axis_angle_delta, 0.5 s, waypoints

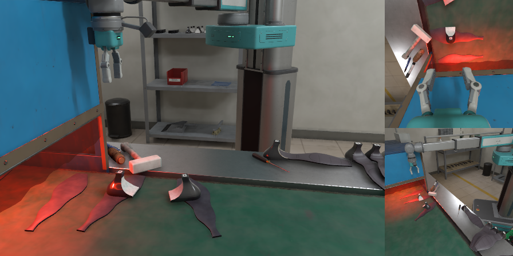R 833 520 283, -1 0 -100, 71 70 0, 45. Camera 1093 1232 407, -52 -79 -32, -83 55 -1

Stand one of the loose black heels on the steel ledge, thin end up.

position: 0.5 0.5 0.0; rotation: 0.03 0.09 -0.99 1.7
